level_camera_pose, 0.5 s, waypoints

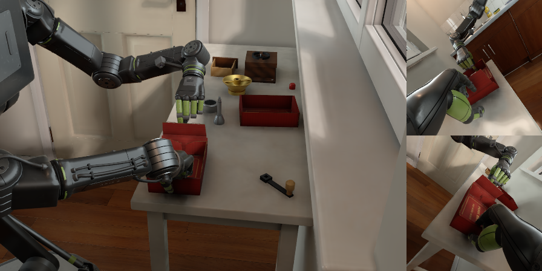R -75 641 873, 5 98 20, 14 -20 97, 0, tips 15 41 122, 16 57 124, 7 45 62, -10 43 56, -22 42 51. L -55 598 1093, -5 93 -36, 10 37 92, 22, tips 15 -21 124, 15 -72 125, 6 -44 74, -10 -40 66, -22 -39 60. Base. Camera 663, 0 50 87, 100 0 0
R481660468505598520514480597000t500500500i500500500m500500500r500500500l500500500 L486650523495593464510537592022t500500500i500500500m500500500r500500500l500500500 B500500500

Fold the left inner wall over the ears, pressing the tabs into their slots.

R481663468503598519514481597000t502513495i503486494m500499502l501500500 L486651515495588453510547588022i500498501l500499500
